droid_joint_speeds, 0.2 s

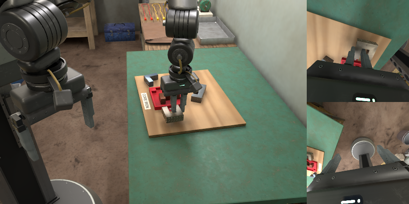R joints 138 -9 -131 103 -32 37 -157, 457 9 252, 0 0 -100, 0 -100 0, 110. L joints -55 135 17 119 -39 2 -64, 418 420 67, 0 0 -100, -54 -84 0, 18. Torso joints 735. Base. Camera 839 -145 599, -56 59 -58, 73 68 -1

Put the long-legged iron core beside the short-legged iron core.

[-0.01, -0.02, 0.00, -0.03, 0.00, 0.02, -0.01, 0.00, 0.29, -0.17, -0.09, 0.16, -0.16, 0.04, 0.66, 1.00, 0.000, 0.000, 0.000, 0.00]
